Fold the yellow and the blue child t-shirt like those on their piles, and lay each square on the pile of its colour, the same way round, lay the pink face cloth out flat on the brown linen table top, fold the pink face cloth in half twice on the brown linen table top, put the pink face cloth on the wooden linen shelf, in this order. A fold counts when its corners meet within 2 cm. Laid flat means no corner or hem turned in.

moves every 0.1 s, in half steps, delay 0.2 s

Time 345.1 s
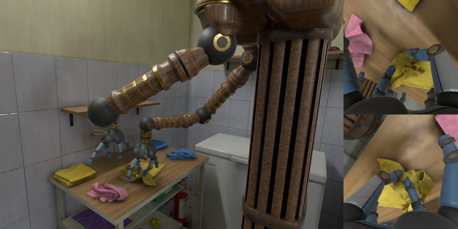C511 R464634513491599507420489558002t500493680i615500677m500514680r385500677e555561571 L420621529500600500426500568047t500534678i643500660m500468677r357500660e442535428

R506500498506500508500 L527524509501510502500e511518514
R504500499506500508500 L526526507500510500500
R504498499507500509500 L525526506500510500500
R504498499506500511500 L519526505500510500500
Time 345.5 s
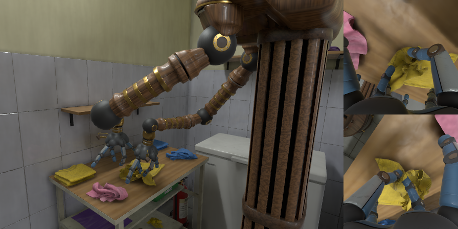C511 R464634513485598511420482558001t500493680i615500677m500514680r385500677e556563571 L426627531500600500432500573053t500536679i646500658m500464679r356500660e444538430

R504500499505498509500 L518528504500508500500
R504498499506500508500 L517530502500506500500
R504498499506500508500 L514532502500504500500
R504498499506500508500 L511534501500504500500
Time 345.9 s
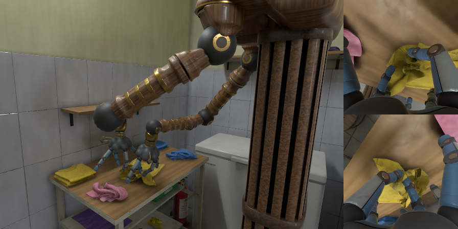C511 R465634513479597515422474557001t500493680i615500677m500514680r385500677e558564571 L429634532500600500437500577053t500536679i646500658m500464679r356500660e446540431

R503498500506500508500 L508532501501504502500
R504500499505500506500e498498504 L506528501
R503500500505500506500 L503526500
R503498500505500506500 L503526500
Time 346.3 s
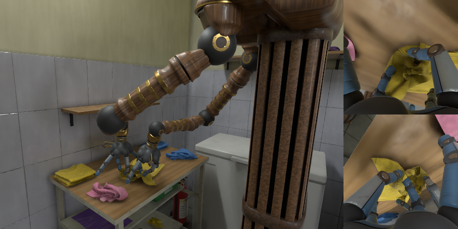C511 R465634513474595519423467555001t500493680i615500677m500514680r385500677e559564571 L430641532500600500439500579053t500536679i646500658m500464679r356500660e448543433

R503498500502500506500 L503522500
R503498500502500506500 L502516499
L502508499
hold
